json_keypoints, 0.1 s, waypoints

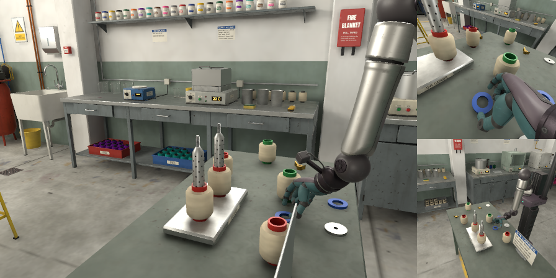R 505 147 28, 43 20 -88, 40 -91 -1, 40, tips 15 9 116, 15 84 117, 6 43 74, -10 40 66, -22 39 60. Base. Camera 399 922 456, 40 -88 -28, -91 -41 -1
{"arm": {"points": [453.5, 123.0, 133.9, 492.4, 174.1, 28.2, 516.7, 119.3, 27.7], "thumb": [14.7, 9.0, 115.7], "index": [15.2, 84.4, 116.8], "middle": [6.0, 43.5, 73.8], "ring": [-9.7, 40.3, 65.8], "little": [-21.5, 39.1, 59.5]}, "base": [0.0, 0.0, 0.000]}

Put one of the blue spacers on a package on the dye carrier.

{"arm": {"points": [460.0, 126.8, 111.5, 499.4, 177.3, 5.7, 523.6, 122.7, 5.5], "thumb": [14.5, 9.3, 116.2], "index": [14.5, 84.6, 116.6], "middle": [6.0, 43.5, 73.7], "ring": [-9.7, 40.4, 65.8], "little": [-21.3, 39.1, 59.6]}}
